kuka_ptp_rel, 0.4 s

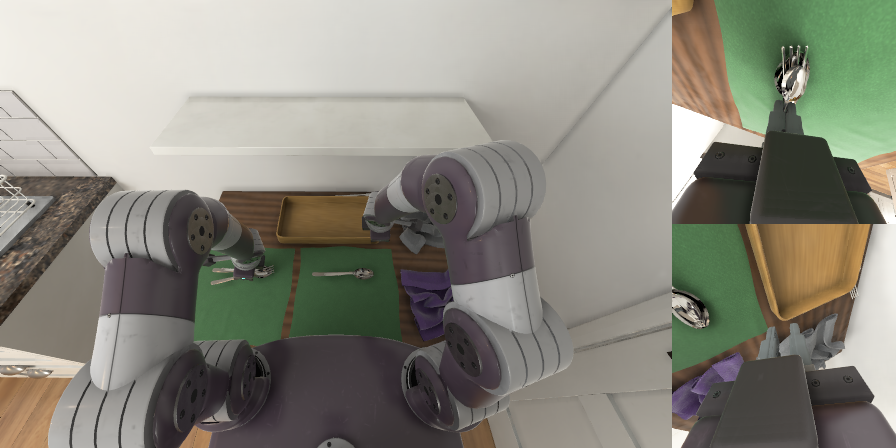R joints -17 10 26 114 -57 18 -18, 454 -128 102, 41 -15 -90, 91 -1 41, 18. L joints 2 -12 62 107 -67 20 -27, 358 269 38, 22 32 -92, -97 1 -23, 5. Torso joints 668. Base. Head 0 52. Camera 17 1 697, 61 0 -79, 0 -100 0

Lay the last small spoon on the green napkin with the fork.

L: PTP_REL {A1 -0.17, A2 -0.55, A3 0.80, A4 -0.32, A5 -0.61, A6 0.29, A7 0.72}
L: GRIP(18.1)
